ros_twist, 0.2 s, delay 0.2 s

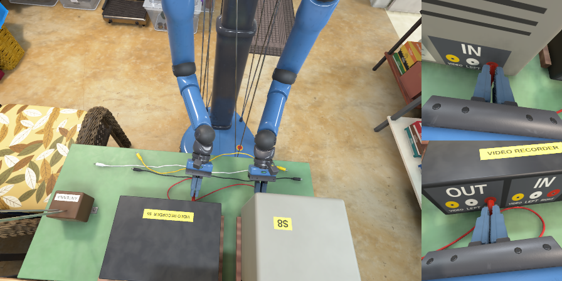R 566 -139 52, 82 -13 -56, -6 -99 14, 6. L 575 108 52, 82 -1 -57, -2 -100 -1, 11. Base. Camera 768 -112 872, -46 3 -89, -3 100 5

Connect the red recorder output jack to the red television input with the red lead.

right_twist: {linear: {x: 0.022, y: 0.001, z: 0.000}, angular: {x: 0.01, y: -0.05, z: -0.01}}
right_gripper: {position: 0.000}
left_twist: {linear: {x: 0.025, y: 0.000, z: 0.000}, angular: {x: 0.00, y: 0.00, z: 0.00}}
left_gripper: {position: 0.000}
cmd_vel: {linear: {x: -0.002, y: 0.000}, angular: {z: 0.00}}
